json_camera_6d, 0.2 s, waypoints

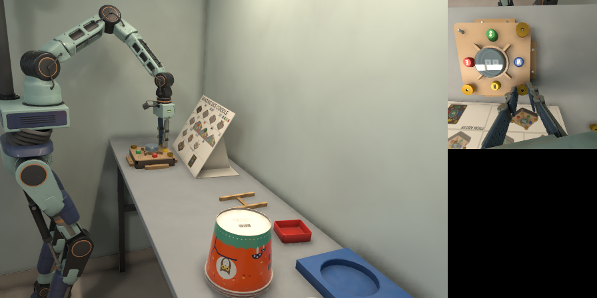R -281 -35 1592, -7 95 30, -62 -28 73, 24. Base. Camera 543, 7 -95 -31
{"arm": {"position": [-0.281, -0.035, 1.592], "rotation": [-0.780, 0.135, -0.611, -0.621, -0.283, 0.731], "gripper": 0.024}, "base": [0.000, 0.000, 0.000]}

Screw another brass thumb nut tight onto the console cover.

{"arm": {"position": [-0.279, -0.032, 1.589], "rotation": [-0.943, 0.036, -0.331, -0.326, -0.302, 0.896], "gripper": 0.018}, "base": [0.000, 0.000, 0.000]}
